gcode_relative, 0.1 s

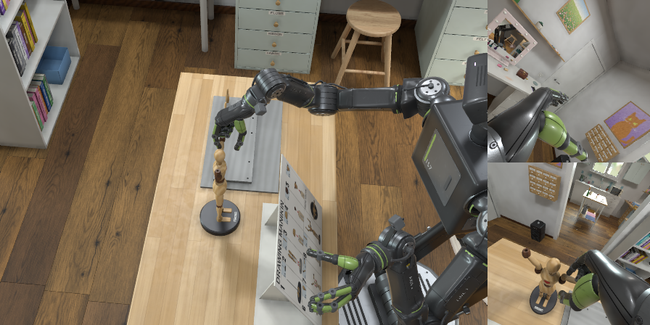R 642 -209 318, 9 31 -94, 95 -30 -1, 20, tips 15 22 124, 15 72 125, 6 43 74, -10 40 66, -21 39 59. L 555 305 485, 98 -22 2, -22 -97 -9, 96, tips 15 12 123, 21 -106 124, 4 -106 125, -13 -107 122, -28 -104 102. Base. Camera 839 824 1599, -14 -60 -79, -98 20 3

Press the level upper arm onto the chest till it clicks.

T1 G91 G1 X-0.2 Y1.2 Z-0.4 A0.0 B0.0 C0.0 S20.1
T2 G91 G1 X0.0 Y0.3 Z-0.1
